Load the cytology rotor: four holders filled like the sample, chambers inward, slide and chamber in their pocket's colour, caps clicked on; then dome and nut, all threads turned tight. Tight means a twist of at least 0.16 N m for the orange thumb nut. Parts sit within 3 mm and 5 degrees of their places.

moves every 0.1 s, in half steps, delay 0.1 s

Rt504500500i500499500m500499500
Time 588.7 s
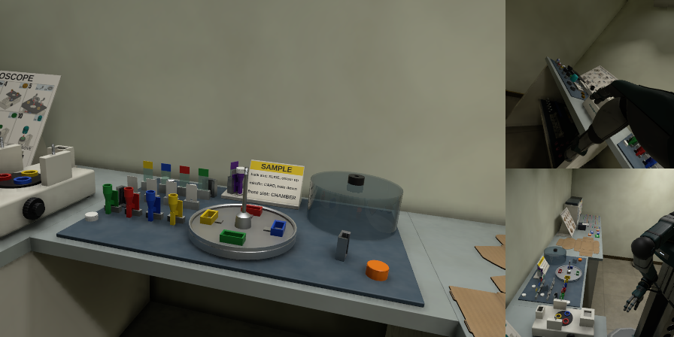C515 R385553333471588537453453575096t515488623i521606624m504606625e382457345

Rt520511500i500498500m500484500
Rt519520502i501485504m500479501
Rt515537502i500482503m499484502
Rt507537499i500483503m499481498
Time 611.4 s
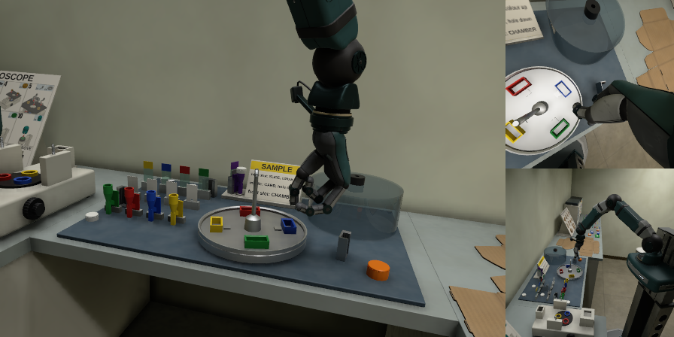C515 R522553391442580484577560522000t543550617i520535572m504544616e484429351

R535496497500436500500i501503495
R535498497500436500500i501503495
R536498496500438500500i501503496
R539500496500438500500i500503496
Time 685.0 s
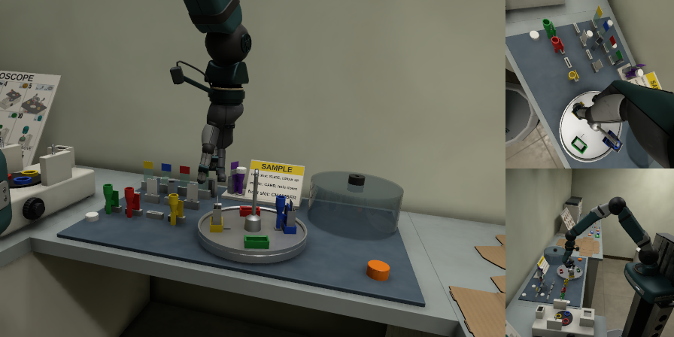C515 R486548406509582443490558581000t543550617i521542564m505545616e456429355

R477500536501554502500
R479500535500562503500
R479500532500566503500
R481500531501568502500
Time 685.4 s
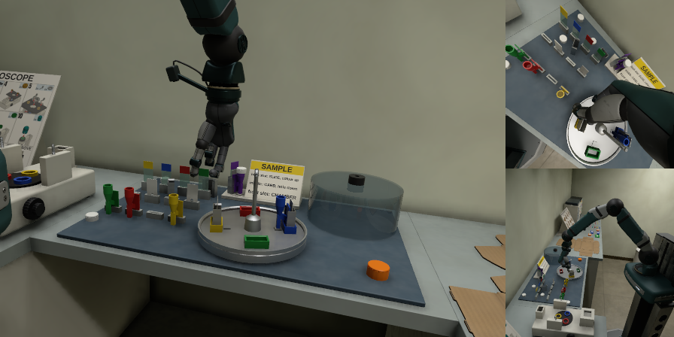C515 R481548414484581444523558578000t543550618i521542564m505545616e455431358

R482500526501568502500
R483500524501568502500
R483500524501568502500
R480500524500568503500
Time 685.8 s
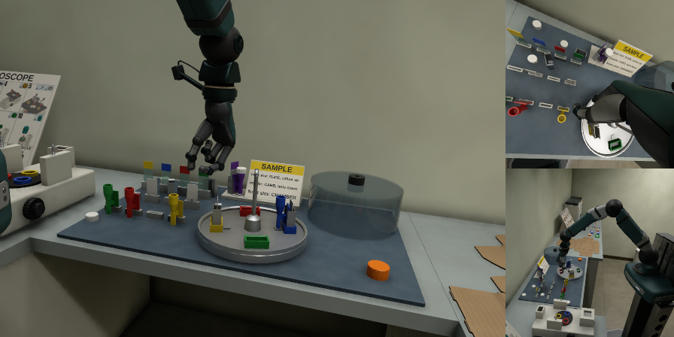C515 R476548420459581459557558558000t543550618i521542564m505545616e454432360

R482500523500568503500t500499500
R482500523501568502500
R481500521501568502500
R481500521501566502500
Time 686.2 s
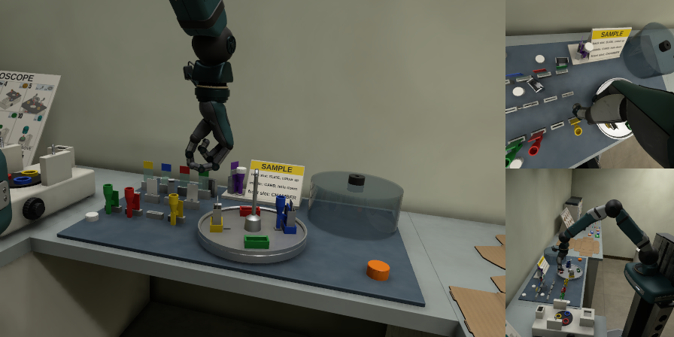C515 R471548426443581485577559524000t543549618i521542564m505545616e452432361

R481500521498566501500t500501500
R479502522498568501500
R478502524500568500500
R478502524500568500500
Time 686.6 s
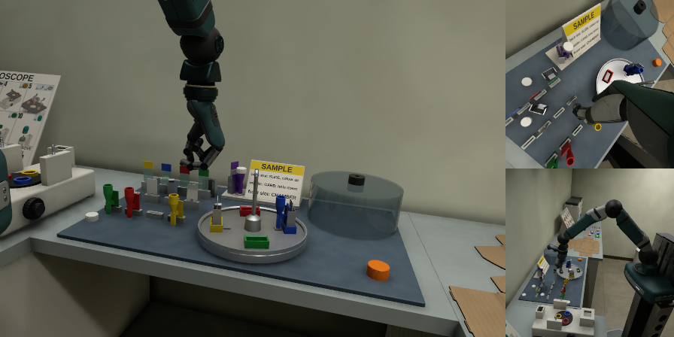C515 R467548432441580513578560484000t543550618i521542564m505545616e450432362

R477502526500568500500
R475504528498568501500t500499500
R474508529498568501500
R475510530500568500500
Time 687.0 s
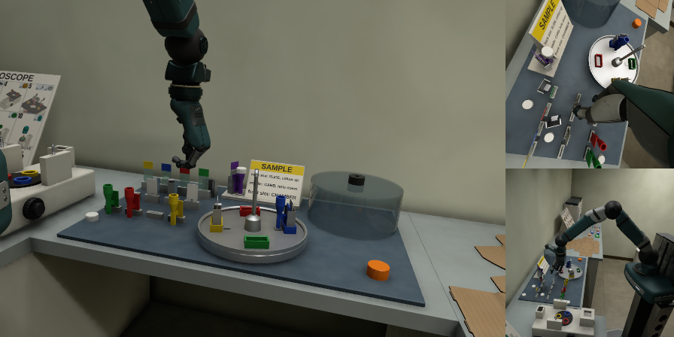C515 R462549439454580540561560448000t543550618i521542564m505545616e446433364

R473516531500566500500
R473524531500562500500
R481532521500546500500t500501500
R491536511500530500500
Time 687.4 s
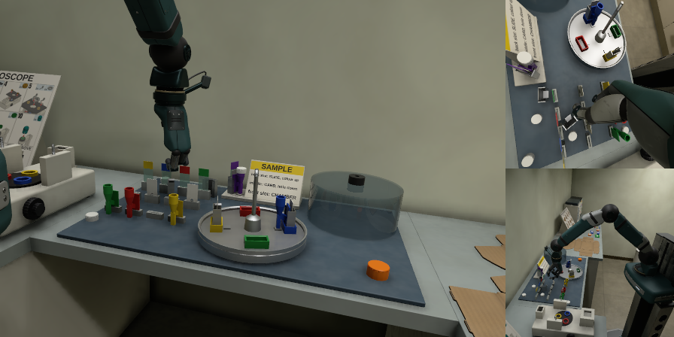C515 R457553446477580556531560427000t543549617i521542564m505545616e442437369

R498524504500514500500
R500508500500504500500
hold
Rt500499500
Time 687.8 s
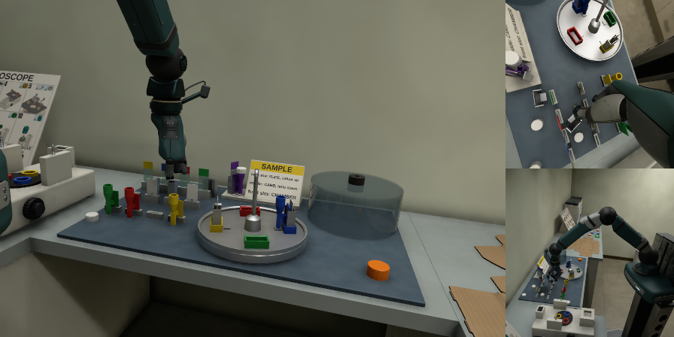C515 R457557447482580557524560424000t543550618i521542564m505545616e441440371

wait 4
Rt493501501
hold
hold
Rt498500500
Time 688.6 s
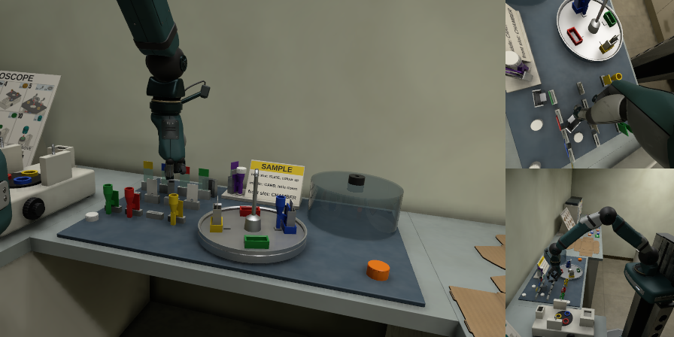C515 R457557447482580557524560424000t540549618i521542564m505545616e442440371

hold
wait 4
R495508511
R491516521
R487522529
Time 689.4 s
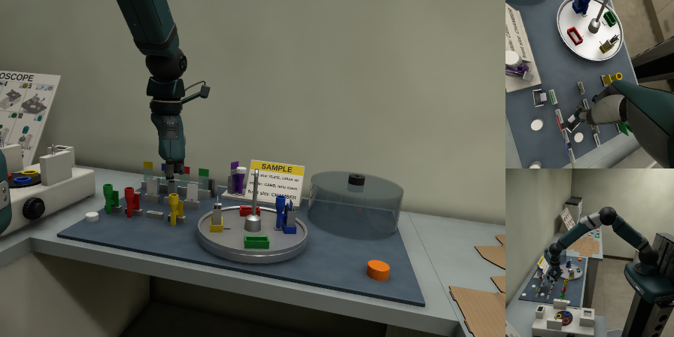C515 R457557447482580557524560424000t536550618i521542564m505545616e441441372

R488524531
R490526524
R495528514
R500524507
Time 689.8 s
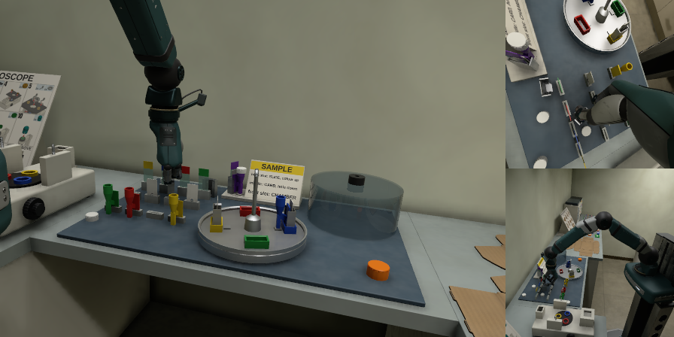C515 R454563453482580557524560424000t536550618i521542564m505545616e440447376

R502518503
hold
R503502500
hold
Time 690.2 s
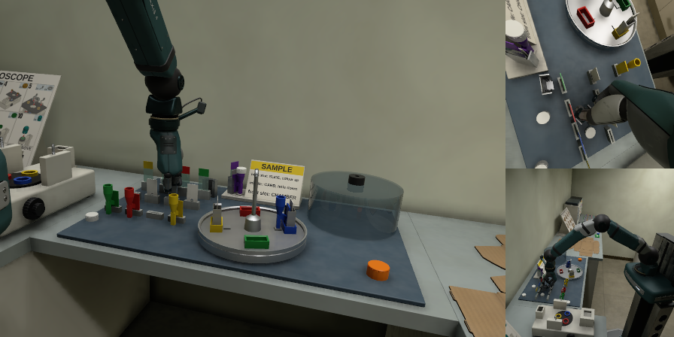C515 R454567454482580557524560424000t536550618i521542564m505545616e441451378

R500500500
hold
hold
hold
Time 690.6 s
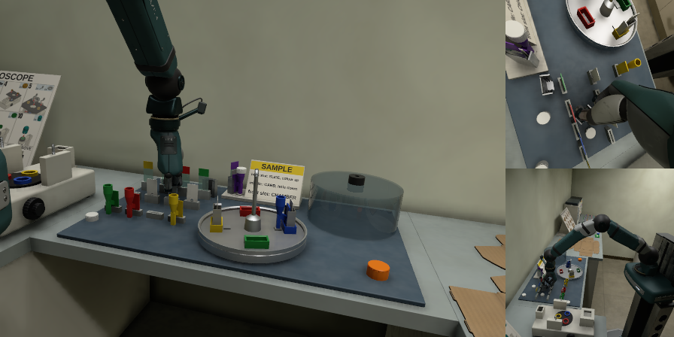C515 R454567454482580557524560424000t536550618i521542564m505545616e441451378

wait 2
Rt488505499
hold
Rt489504499
Rt491503499
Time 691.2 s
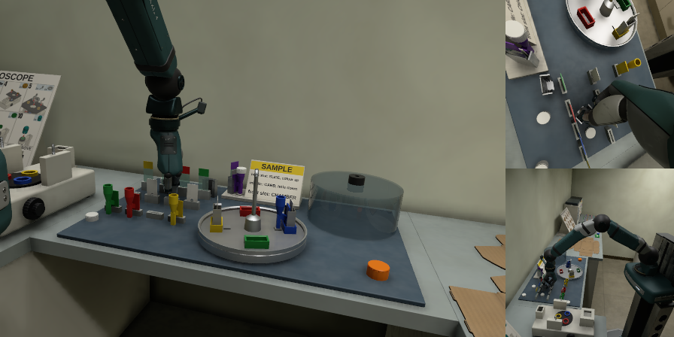C515 R454567454482580557524560424000t526553618i520542564m505545616e441451378

hold
Rt494502498
Rt494496500m499499501
Rt496491502
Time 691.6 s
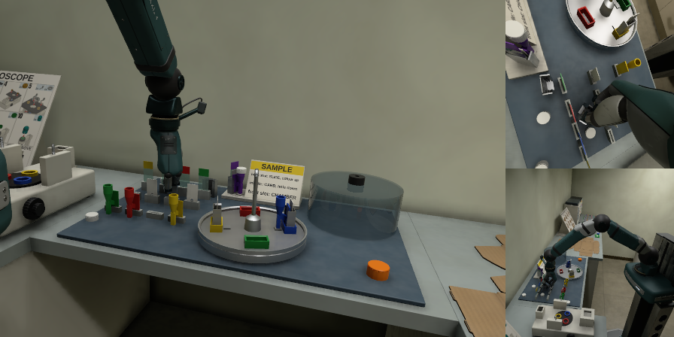C515 R454567454482580557524560424000t520554617i520542564m505545616e441451378

Rt497488502
Rt496489502m500501502
Rt497493501m500502501
Rt498501499m501503500
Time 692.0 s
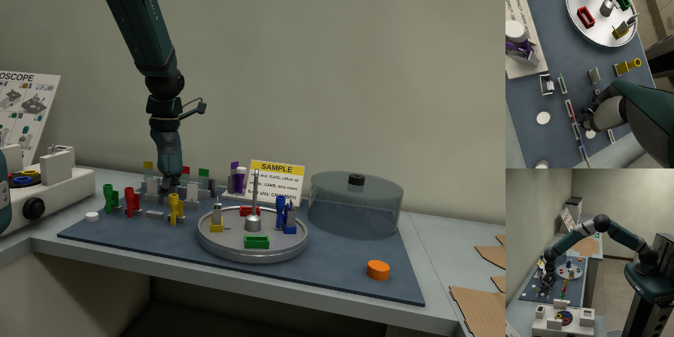C515 R454567454482580557524560424000t518544619i520542564m504544617e441451378

R500496500
R500482497500498500500
R502462496500494500500
R509438491500486500500
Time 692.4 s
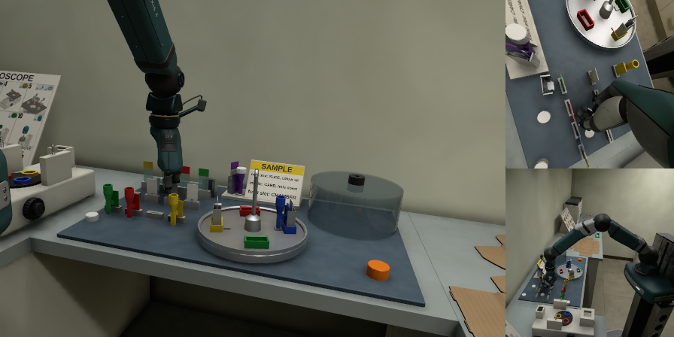C515 R455564454481580557525560424000t519545618i520542564m505547617e441449377

R516422484500478500500
R526416471500470500500
R538420458500464500500
R553440440500458500500
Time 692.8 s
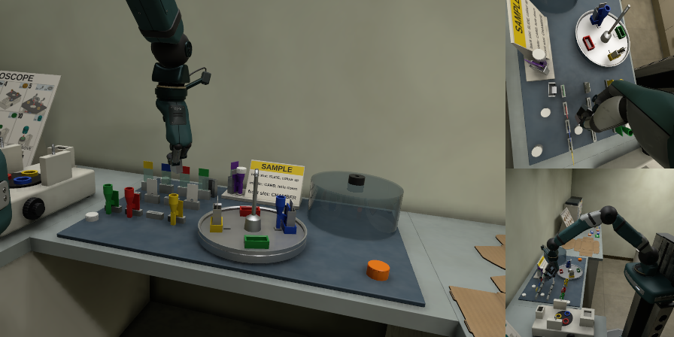C515 R458548449471580553538561430000t519546618i520542564m505547617e442439370

R561462427498454501500
R566480420498452501500
R566492420500450500500
R568498419500448500500
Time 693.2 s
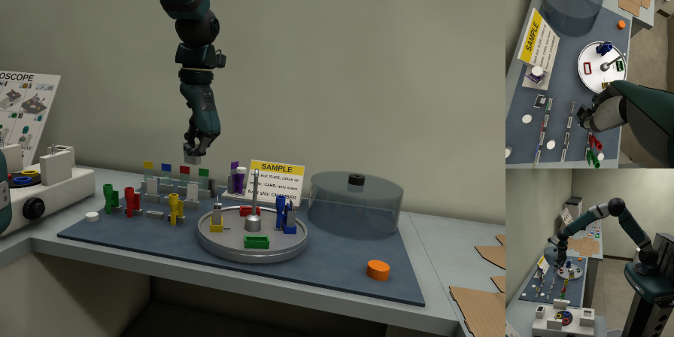C515 R471540433455580541559560447000t519546618i520542564m505547617e447429359

R568500419498448501500
R568500419500448500500
R566500420500450500500
R563500420500450500500
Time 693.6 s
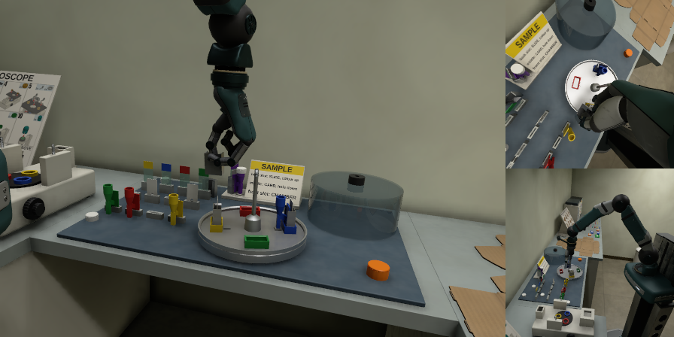C515 R485540415444580521575560473000t519546618i520542564m505547617e454425351

R565504419500452500500
R566512420500456500500
R561522424498460501500
R552542435498464501500
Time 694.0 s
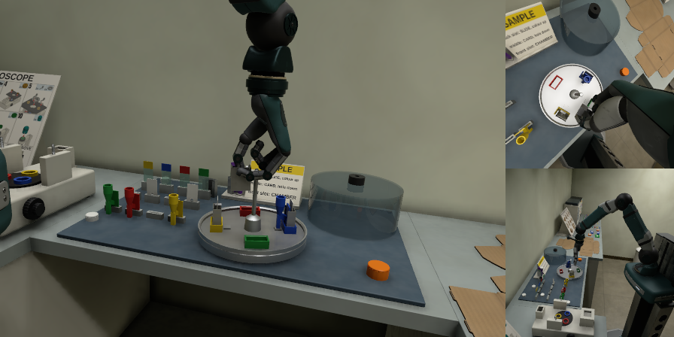C515 R499542397440580501580560499000t519546618i520542564m505547617e461424344

R541560451500470500500
R523562474500480500500
R507550490500490500500
R500528497502496499500
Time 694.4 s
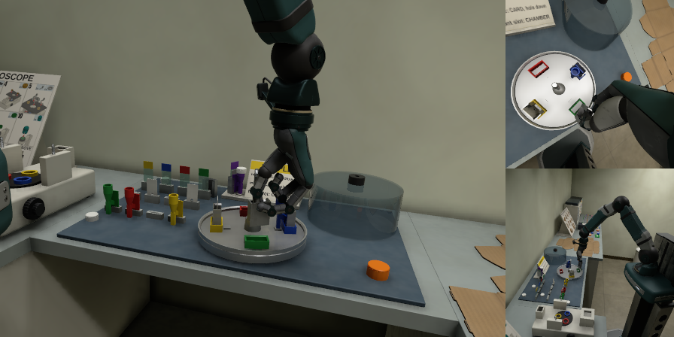C515 R506554388440580489578561513000t519546618i520542564m505547617e470429344

hold
R500500500
hold
hold
hold
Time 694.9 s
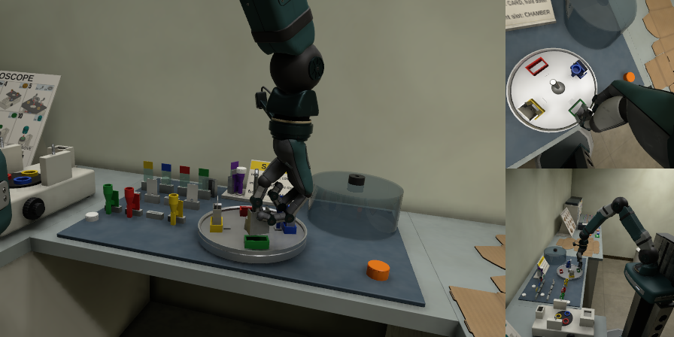C515 R506556388441580489579560515000t519546618i520542564m505547617e471431345

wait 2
R501504504497512502500
R501506509495524504500
R502508513494530505500
R503508510495528504500
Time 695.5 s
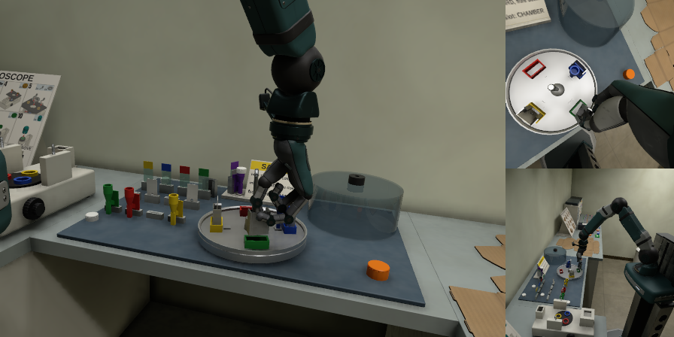C515 R506556389439579493579561507000t519546618i520542564m505547617e472432346

R502510506497518502500
R501510502
R500514500
R498516501
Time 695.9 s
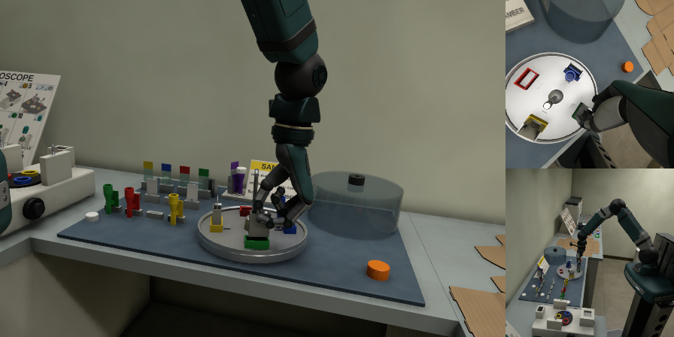C515 R506558391437577500577563494000t519546618i520542564m505547617e473434348

R498514501
R498510501
R498508501t491502499m499499501
Rt487503498m499498501
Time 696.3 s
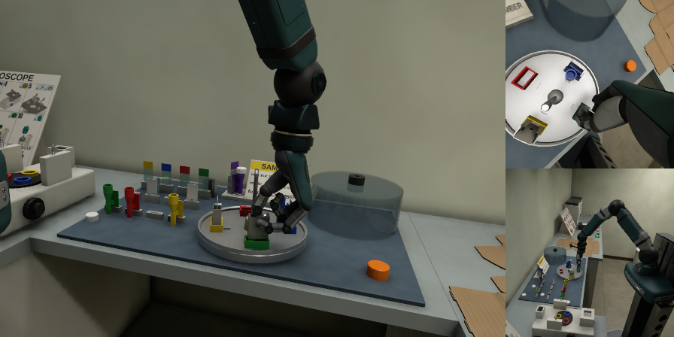C515 R506561391437578500577563495000t519545618i520542564m505545615e474435348

hold
Rt487503497m500499502
Rt486504497
R497498500t485504497m501498499
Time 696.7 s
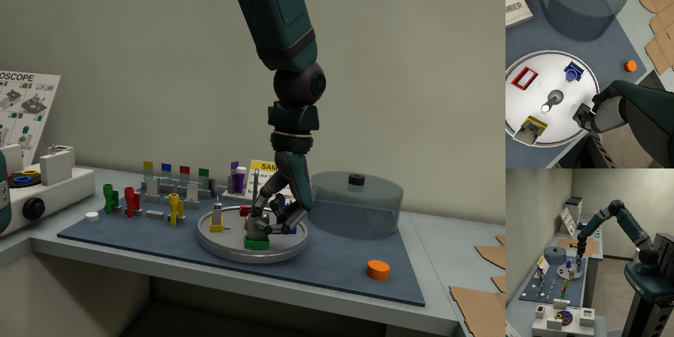C515 R506561391437578500577563495000t517545618i520542564m504545618e474435349

R497490500
R498484501
R500480500
R500486500
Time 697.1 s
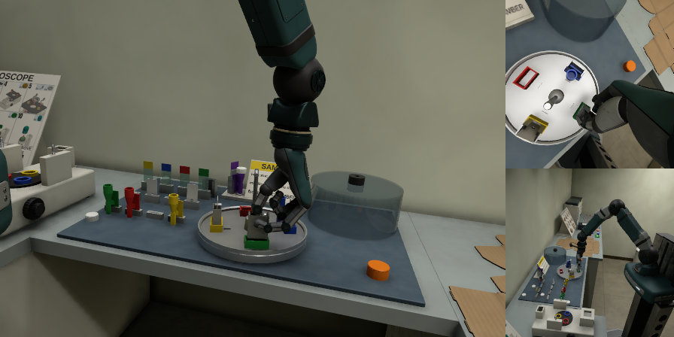C515 R506559391437578500577563495000t517546618i520542564m504547619e473434348

R500494500
hold
hold
hold
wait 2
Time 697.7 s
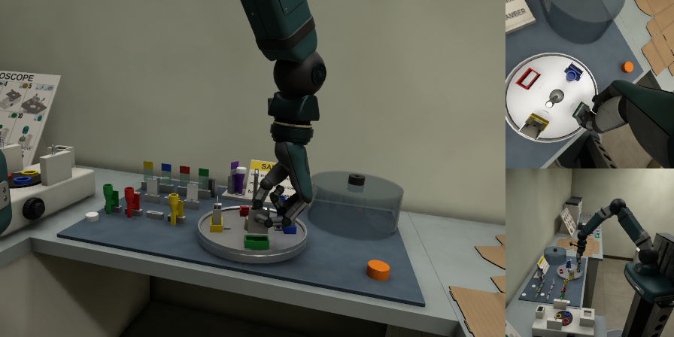C515 R506557391437578499577563495000t517547618i520542564m504547619e473433347

R504496499
R510492497
R515490497
R515490497
R510494500
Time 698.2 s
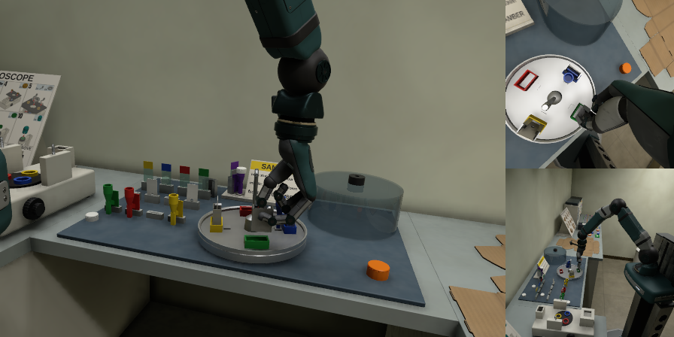C515 R508556390437577500577563495000t517547618i520542564m504547619e473433347

hold
hold
hold
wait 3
R494502502498496501500
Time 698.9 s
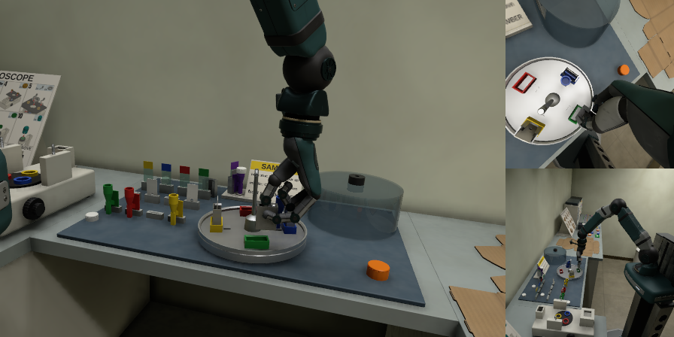C515 R509555390437577500577563495000t517547618i520542564m504547619e474433346

R490506503498492504500
R487508502498490504500
R490508503500490503500
R493512500498494501500
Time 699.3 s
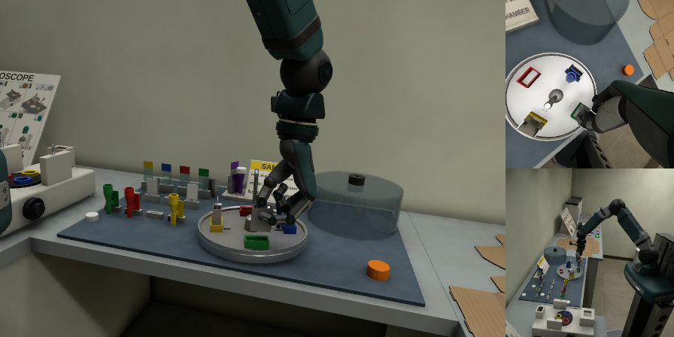C515 R507557391435576495576565498000t517547618i520542564m504547619e474434348

R497516500
R500520500500500500500
R501522502
R498520501
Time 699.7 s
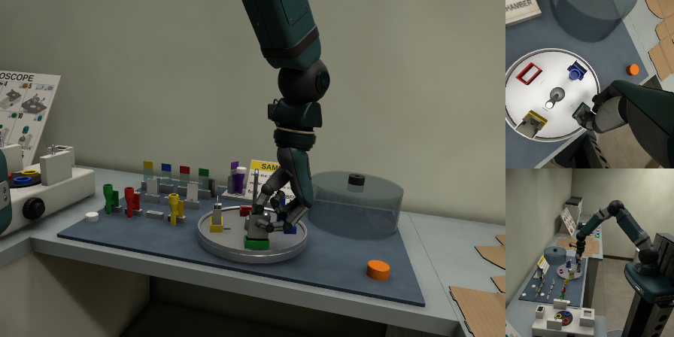C515 R506560391435576493576565499000t517547618i520542564m504547619e474436349

R498514504
R500510503t497500500m501498496
Rt499500500m501496494
Rt501499500m500495493
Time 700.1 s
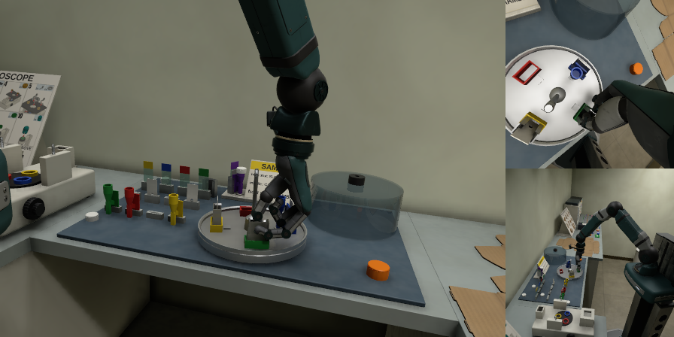C515 R506563391435576493576565499000t518546618i520542564m505547618e475438350

Rm499493493
Rt494500500m499495496
Rt489502499m500498501
hold
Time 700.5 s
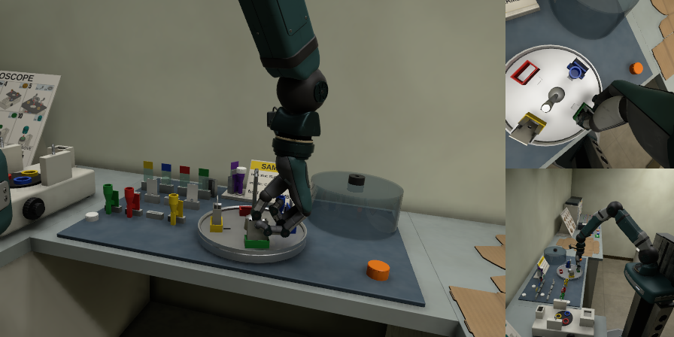C515 R506563391435576494576565499000t521545619i520542564m505540611e476438350

Rt512512495m501505506
Rt516514494m502509508
Rt515512494m503511509
Rt512507495m503509505
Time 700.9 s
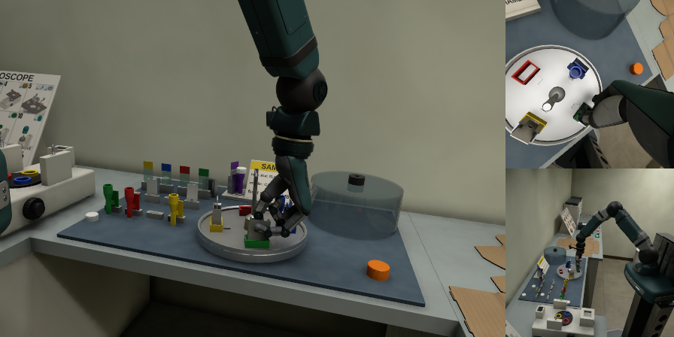C515 R506563391435576493576565499000t530552616i520542564m506546618e475438350

Rm502504501
Rt499504497m500498495
hold
hold
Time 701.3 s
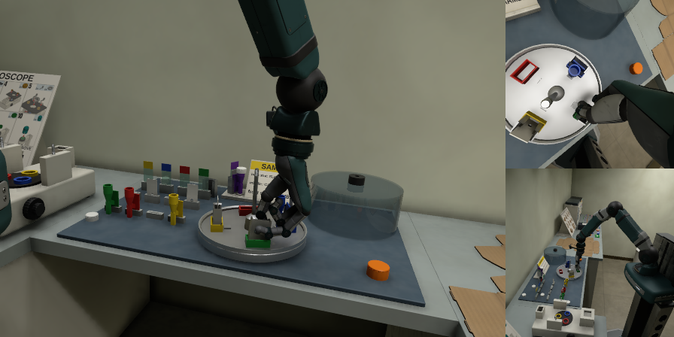C515 R506563391435576494576565499000t538557612i520542564m507548617e475438350

Rm498493497
Rm498490497
Rm498490497
Rm499491498
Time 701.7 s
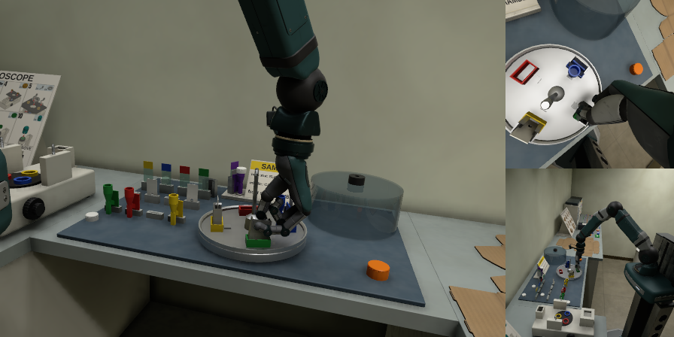C515 R506563391435576493576565499000t536557612i520542564m505540614e475438350

Rm500498500
Rm501505502
hold
hold
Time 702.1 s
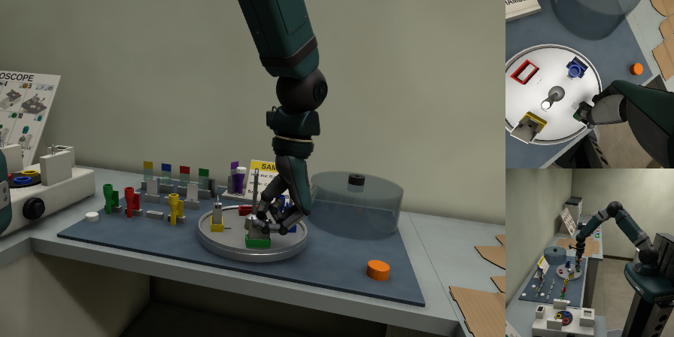C515 R506563391435576493576565499000t536557612i520542564m504538613e475438350

Rm502510503
Rm501511503
R500494500m501511503
R500476500m500510504
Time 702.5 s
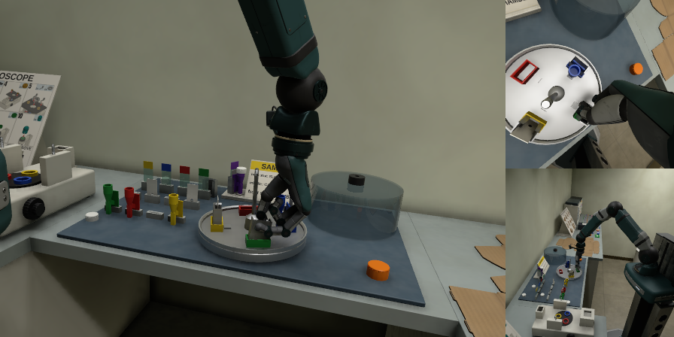C515 R506563391435576494576565499000t536557612i520542564m506547615e475438350

R500460497m500503503
R500452497m500495501
R499460498
R500476500t498500500m499487494
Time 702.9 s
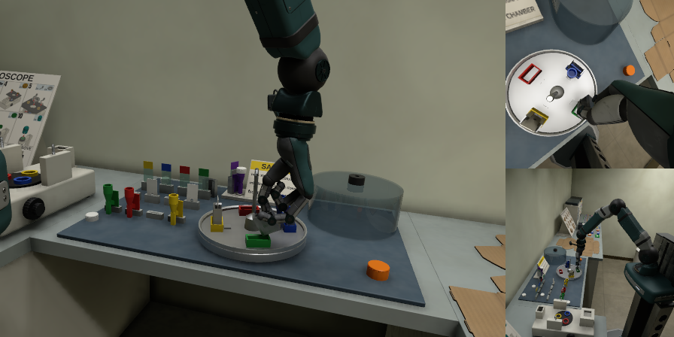C515 R506555391435576494576565499000t535558612i520542564m506550619e473434348

Rm497487491
Rm496486489
Rm497492492
Rt503489507m499497499
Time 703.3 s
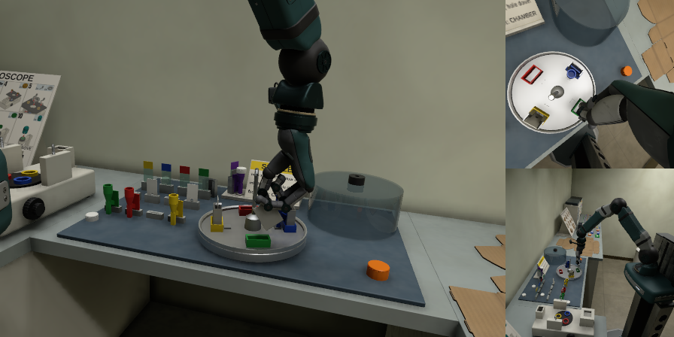C515 R506553391435576494576565499000t535556613i520542564m503535609e472432347

Rt504486508m503508508
Rt506483507m504515512
Rt502494503m503514510
Rt499504499m501506503
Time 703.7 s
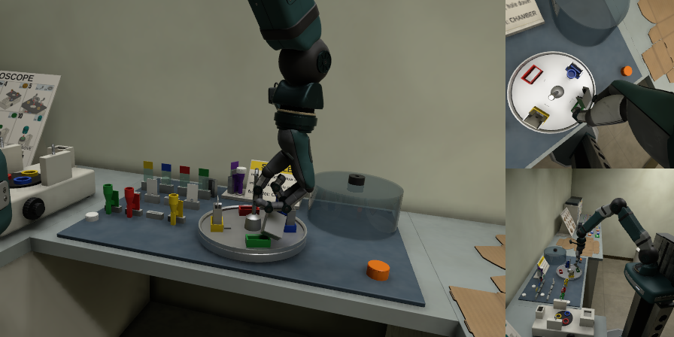C515 R506553391435576493576565499000t540542620i520542564m506543616e472432347

Rt497509498m499499499
Rm499497497
Rt498505498
hold
